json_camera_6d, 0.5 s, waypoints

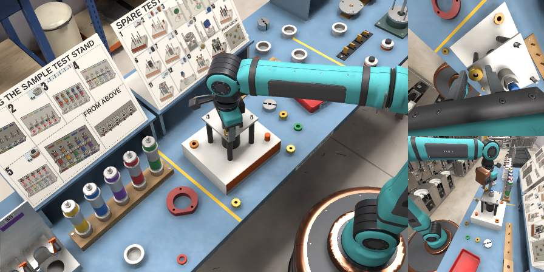R 69 -14 1267, 8 60 80, -31 -75 59, 38. Camera 1216, -7 -59 -80
{"arm": {"position": [0.069, -0.014, 1.267], "rotation": [-0.948, 0.293, -0.127, -0.310, -0.748, 0.587], "gripper": 0.038}}

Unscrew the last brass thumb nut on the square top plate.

{"arm": {"position": [0.070, -0.015, 1.267], "rotation": [-0.867, 0.433, -0.247, -0.493, -0.674, 0.551], "gripper": 0.000}}
